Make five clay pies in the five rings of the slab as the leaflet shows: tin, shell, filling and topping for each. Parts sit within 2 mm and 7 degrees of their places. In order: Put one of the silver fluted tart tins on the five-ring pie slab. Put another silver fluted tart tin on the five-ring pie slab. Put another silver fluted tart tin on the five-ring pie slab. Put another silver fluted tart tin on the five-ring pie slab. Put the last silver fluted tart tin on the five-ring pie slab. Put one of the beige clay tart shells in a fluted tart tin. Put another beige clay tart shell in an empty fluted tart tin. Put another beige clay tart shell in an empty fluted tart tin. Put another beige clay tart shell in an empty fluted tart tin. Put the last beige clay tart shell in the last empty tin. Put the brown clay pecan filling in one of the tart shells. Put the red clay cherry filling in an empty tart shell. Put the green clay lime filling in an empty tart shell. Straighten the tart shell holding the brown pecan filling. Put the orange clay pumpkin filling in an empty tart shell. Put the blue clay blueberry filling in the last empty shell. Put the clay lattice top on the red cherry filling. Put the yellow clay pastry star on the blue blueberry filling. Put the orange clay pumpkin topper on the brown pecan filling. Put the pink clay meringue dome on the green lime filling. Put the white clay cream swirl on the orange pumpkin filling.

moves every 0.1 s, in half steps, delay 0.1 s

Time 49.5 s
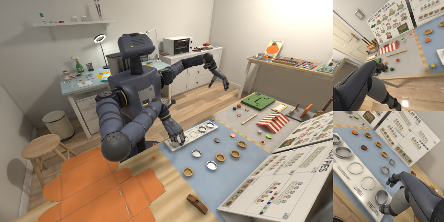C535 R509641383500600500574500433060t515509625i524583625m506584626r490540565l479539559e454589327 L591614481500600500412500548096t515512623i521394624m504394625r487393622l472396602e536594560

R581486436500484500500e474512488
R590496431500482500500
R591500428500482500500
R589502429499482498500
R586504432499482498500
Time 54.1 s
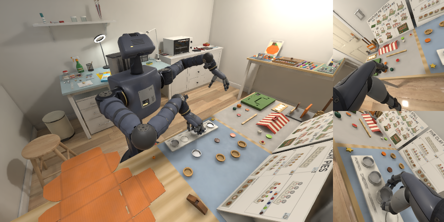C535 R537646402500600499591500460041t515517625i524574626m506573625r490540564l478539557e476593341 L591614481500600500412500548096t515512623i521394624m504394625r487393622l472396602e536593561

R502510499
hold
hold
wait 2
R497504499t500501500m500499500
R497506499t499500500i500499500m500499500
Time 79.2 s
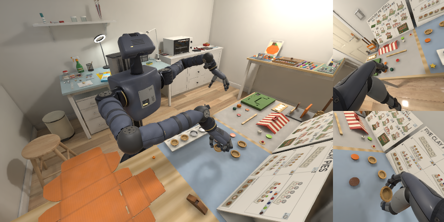C535 R559638368501600500594499467043t515518624i524576625m506576625r491540561l479540555e466588334 L591614481500600500412500548096t515512623i521394624m504394625r487393622l472396602e536592561

R439498588499500503500
R439500588
R441502588501500502500
R446510579e527498520
R455522568e527500520
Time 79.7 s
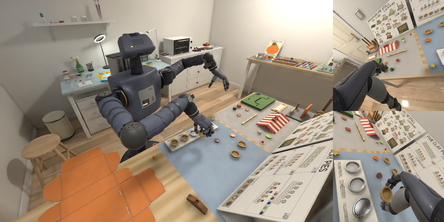C535 R544637391500600500594499466043t515518624i524576625m506576625r490541560l478541554e469586336 L591614481500600500412500548096t515512623i521394624m504394625r487393622l472396602e536593561

R472532544
R487538522
R495532508
R498522501
R500510500
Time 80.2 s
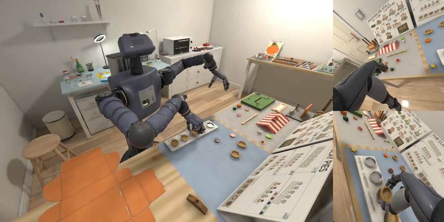C535 R537645402500600500594500466043t515518624i524576625m506576625r490541560l478541554e474589339 L591614481500600500412500548096t515512623i521394624m504394625r487393622l472396602e536593561

hold
hold
R499500498
hold
hold
hold
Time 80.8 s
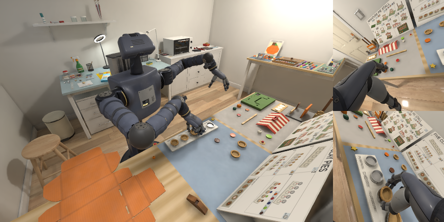C535 R537646402500600500594500467043t515518624i524576625m506576625r490541560l478541554e474590339 L591614481500600500412500548096t515512623i521394624m504394625r487393622l472396602e536593561

R498504501
R496508499
R496506499
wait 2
R500502500t501502500i500499500m500499500
R500504500t500499500i500499500m500499500
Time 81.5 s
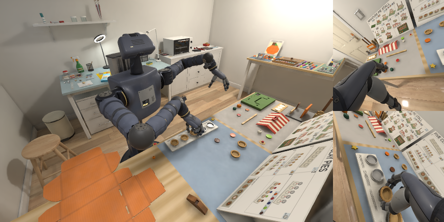C535 R537647402500600500594500467043t515518624i524576625m506576625r490541560l478541554e474591339 L591614481500600500412500548096t515512623i521394624m504394625r487393622l472396602e536593561

Rt500499500i500502500m500502500
Rt500497500i500503500m500503500
R500494500t500496500i500505500m500505500
R500488500t500493500i500507500m500507500r500500501l500499501
R500474500i500505500r500499503l500500502
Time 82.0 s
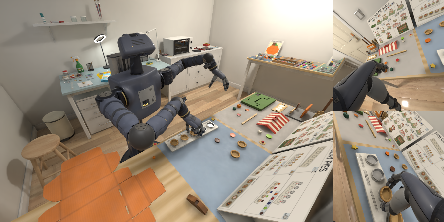C535 R537647402500600500594500467049t515515625i524579625m506579626r490541560l478541554e474591339 L591614481500600500412500548096t515512623i521394624m504394625r487393622l472396602e536593561

R503462497r500499504l500500502
R522456484r500500504l500500502
R544460469r500500502
R566472454r500500502l500500501e494484496
R577486444l500500501e501490502
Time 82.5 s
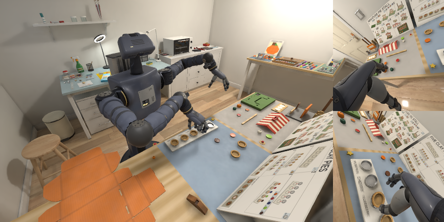C535 R541638399500600500594500467060t515510625i524584625m506584626r490540565l478540557e473586339 L591614481500600500412500548096t515512623i521394624m504394625r487393622l472396602e536593561

R582496440
R582500440
R584500439l501499501
R584500437e519506517
R584502439e523506521
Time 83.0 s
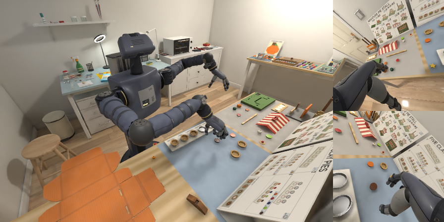C535 R562636383499600500594501467060t515509625i524584625m506584626r490540566l478540558e475587341 L591614481500600500412500548096t515512623i521394624m504394625r487393622l472396602e536593561

R582506440l500499501e529512528
R572516448e530518529
R561528456e527524528
R543536472e519524523 Le502502499
R525538482
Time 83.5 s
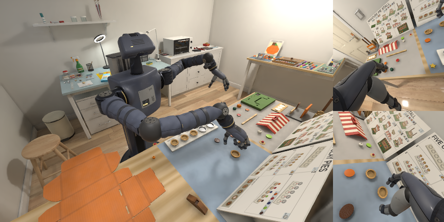C535 R582639368499600500594501467060t515509625i524584625m506584626r490540566l478539560e483590348 L591614481500600500412500548096t515512623i521394624m504394625r487393622l472396602e536592561

R512532491
R504520499
hold
hold
R500500500
